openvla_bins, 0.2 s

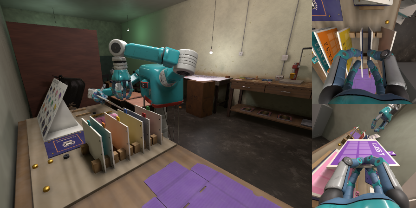R -342 -32 972, 64 22 -73, -76 27 -59, 4, tips 0 -7 122, 8 0 122, 0 10 123, -10 0 122. L -156 -35 703, 1 95 30, 7 -30 95, 25, tips 0 19 123, 19 0 123, 0 -19 123, -19 0 123. Base. Camera 410, -1 -95 -30

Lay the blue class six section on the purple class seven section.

125 140 137 165 141 92 0 128 128 128 128 128 128 128 128 128 128 128 128 143 145 107 128 128 128 50 128 128 128 128 128 128 128 128 128 128 128 128 128 128 128
